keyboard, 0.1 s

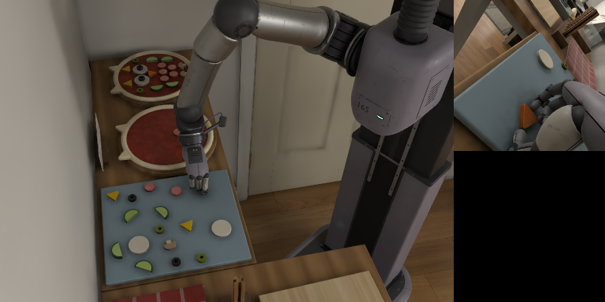R -56 979 820, 0 100 0, 18 0 -98, 18, tips 14 18 90, 14 60 91, 5 37 62, -8 34 55. Base. Camera 987, 1 72 69, 100 -1 0

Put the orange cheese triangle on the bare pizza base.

> x6 thumb 0 2 0 index 0 -3 0
